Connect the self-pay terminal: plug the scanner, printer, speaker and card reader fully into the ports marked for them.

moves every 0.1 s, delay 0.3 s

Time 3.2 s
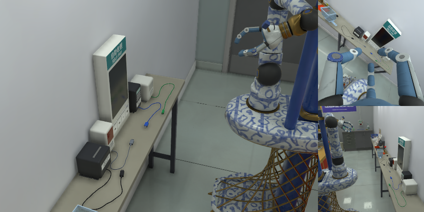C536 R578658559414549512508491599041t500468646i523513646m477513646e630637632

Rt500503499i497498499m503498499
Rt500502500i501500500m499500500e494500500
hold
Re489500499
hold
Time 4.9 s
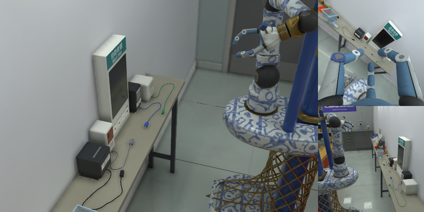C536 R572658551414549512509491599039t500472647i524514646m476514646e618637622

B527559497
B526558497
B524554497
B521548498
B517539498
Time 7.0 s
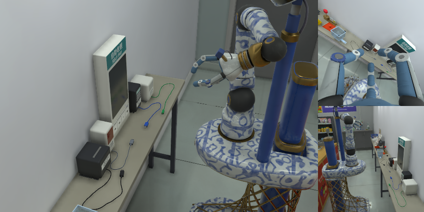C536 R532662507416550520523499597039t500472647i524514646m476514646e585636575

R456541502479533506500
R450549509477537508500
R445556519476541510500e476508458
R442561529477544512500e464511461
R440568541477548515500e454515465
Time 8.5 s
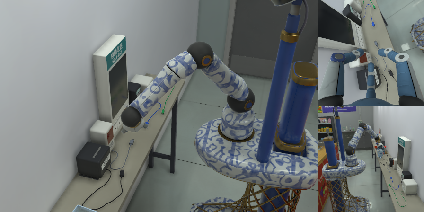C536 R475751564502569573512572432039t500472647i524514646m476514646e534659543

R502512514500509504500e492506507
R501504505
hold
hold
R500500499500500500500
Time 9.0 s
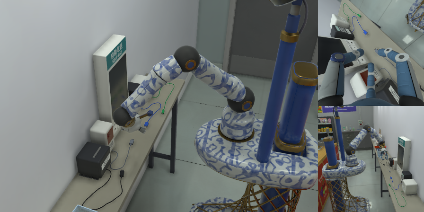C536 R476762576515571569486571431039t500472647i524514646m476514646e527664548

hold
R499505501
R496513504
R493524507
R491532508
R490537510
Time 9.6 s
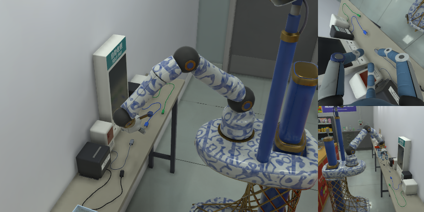C536 R476764576515570569486571431039t500472647i524514646m476514646e525666548

R488539511
R489539511
R490535509
R492528506
R495519505
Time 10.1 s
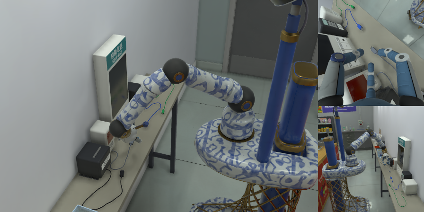C536 R470784582515570569486571431039t500472647i524514646m476514646e515680548

R498511503
R499505501
hold
R500500500
hold
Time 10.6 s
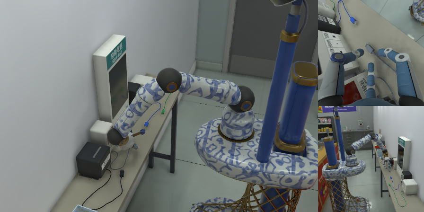C536 R468793584515571569486571431039t500472647i524514646m476514646e511688549

hold
R501501510t500503500i498499500m502499500
R502503519t500505500i496498500m504498500
R502506522500499500500t500505500
R501509518t500502500i499499500m501499500
R501512511t500504498i495497498m505497498
R501512505t500502500i499499500m501499500
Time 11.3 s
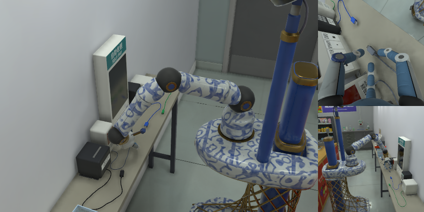C536 R468794589515571569486571431034t500476647i522513646m478513646e511688551

R501509501t500507500i494496500m506496500
R500505500t500507501i494497501m506497501
Rt500503499i495497499m505498499
R500501500t500506497i490495495m510495495
Rt500508495i486493492m514493492
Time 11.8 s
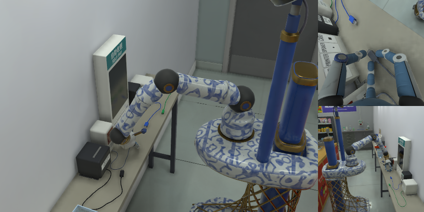C536 R468800593514571569486571431023t500481646i517510646m483510646e509691552

Rm513493493
R500496500
R500493500i488497494m512497494
R500490500
R500490500
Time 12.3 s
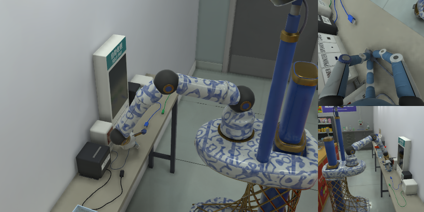C536 R468800593514571569486571431010t500492642i514504645m485504645e509691552

hold
R500498500
hold
hold
hold
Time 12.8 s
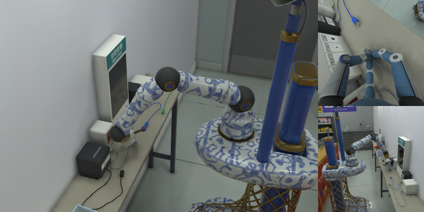C536 R468796593514571569486571431009t500492642i515503644m485503645e510688553

R501493501500494500500
R501488502499488500500
R501487502499484500500
R501490503499482500500
R501494504500481500500
R501496505500481500500
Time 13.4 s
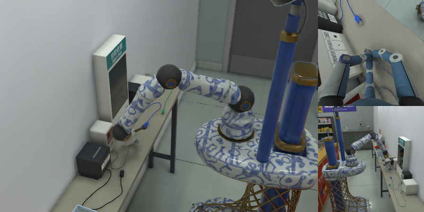C536 R468793593506571570494570429009t500492642i514503644m485503645e513682552

R500498505499482500500
R500498505499482500500
R500498505500481500500
R500498505500481500500
R500498504499481500500
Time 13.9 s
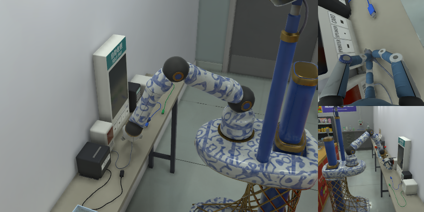C536 R468791595482572567518569430009t500492642i514503644m485503645e519674549

R501498505499481499500
R501498505499481499500e503490516
R501499505499481499500e500487541
R500499505499480500500e501487556
R499498505499480500500e503490557
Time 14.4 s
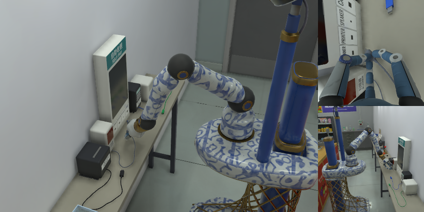C536 R467790597461573556542569441009t500492642i514503644m485503645e522670549

R499498505499480500500e506493553
R498499505499480500500e508495551
R492500506499480500500e508499549
R487500507499481500500e508503547
R484501508499484501500e507505540
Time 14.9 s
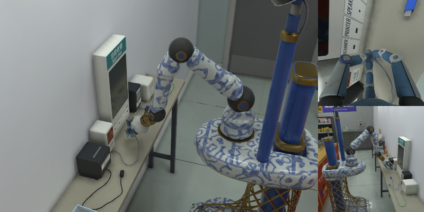C536 R467789599445574539560567458009t500492642i514503644m485503645e524665575

R485501507499488501500e505507533
R489500505e504505523
R494500502500497500500e503504514
Re502502507
R499500500
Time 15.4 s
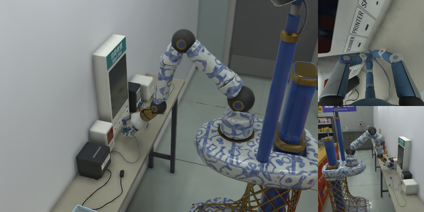C536 R460790602436574522569567475009t500492642i514503644m485503645e527667593

hold
hold
hold
hold
hold
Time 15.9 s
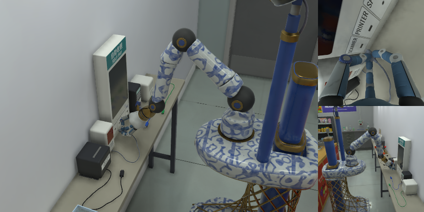C536 R459790602436574521570567476009t500492642i514503644m485503645e527667595

R496499502499499500500
R492498505498498501500
R491499505e503503513
R493499503e502504510
R495500501500499500500e501503507
R495499501e501503506
hold
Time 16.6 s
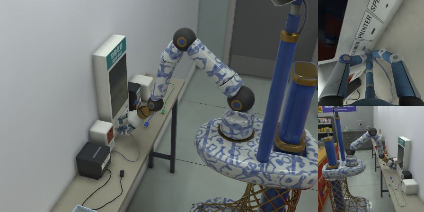C536 R456790604435574519570567476009t500492642i514503644m485503645e528669599

R498500501
Rt500499501
hold
hold
R496500501t500505497i483494491m518495490
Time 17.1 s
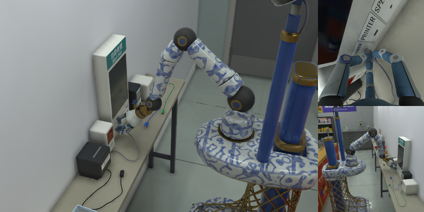C536 R455789604435574518570567476009t500493641i514504644m485504644e529669601

R494500502t500506496i481493489m520494489e500503504
R493500503t500506496e500504506
R492500504i481492489m520493489e500504506
R491501503t500503499e498504503
R490501503i480492488m520492488e498504501
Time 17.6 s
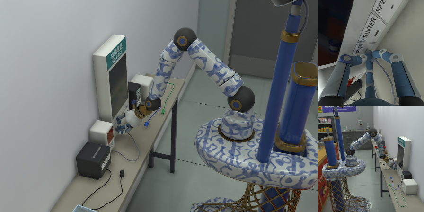C536 R454789605435574518570567476008t500494640i514504644m486504644e529670602

R493501503t500501500
hold
Ri480491488
hold
Rm521492488
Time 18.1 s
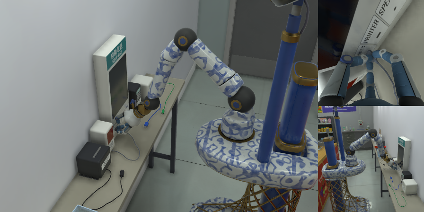C536 R453789605435574518570567476006t500496639i514505644m486505644e529670602

Rt500500501
Ri484493491m516494491
R495501502t500500501i494497497m506498497
R496501502t500499500i501500500m499500500
R498500501t500498500i501500500m499500500
R501500500t500497500i501501500m499500500
R506500498t500497500i501501500m499501500
R508500497t500496501i503502500m497502500e503499505
R511497497i503502500e507498508
R512495496t500495501i502502500m498502500e508495506
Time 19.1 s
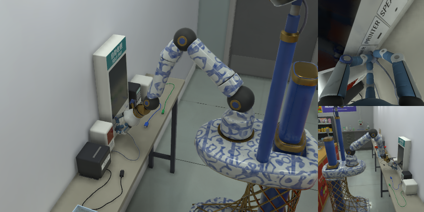C536 R453789605435574518570568476011t500494640i516505645m483506645e529670603

R513494496t500491504i502503501m499503501e508493502
R511494496t500489505i501504502m499503502
R507495498t500490505i502504502m499503502
R503497499t500493503m499502501
hold
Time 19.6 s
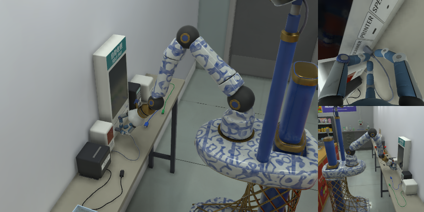C536 R459787603435574518570568476021t500486642i519508645m481509645e533667605

Rt500497501m499501500
hold
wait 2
R500498489500506500500t500496500i504502500m497502500
R500496477501512500500
R500494468501517500500i503502500m497502500
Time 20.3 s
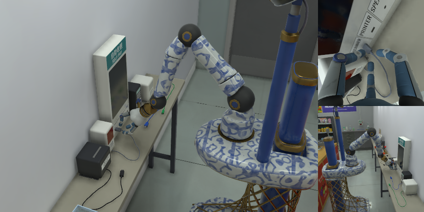C536 R460786603435574518570568476032t500476647i521512647m479512647e534667605

R500493465501519500500
R500494463502520500500
R501496462502520500500
R501498462501519500500
R500499462501519500500
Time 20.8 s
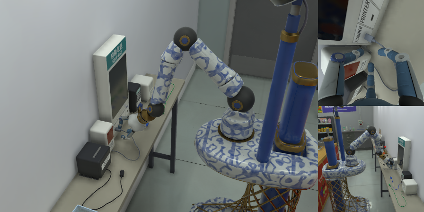C536 R460784590441573534561568460039t500472647i524514647m476514647e526665585

R500501463501520499500
R500502463501520499500
R500503464501520500500
R500503463501519500500
R500503463501519500500
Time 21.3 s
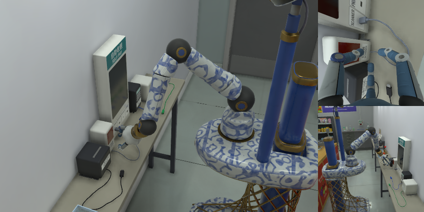C536 R461783570458573554544568442040t500472647i524514647m476514647e518671568

R500503464501519500500
R499505463501519500500
R499509462501519500500
R499513462501519501500
R499516463501518501500
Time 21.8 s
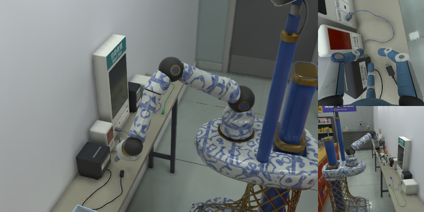C536 R462785551480572566521569431040t500472647i524514647m476514647e512685553

R500514470501514501500
R500511479501510500500
R500506489500505500500
R499502495500502501500
R499500498
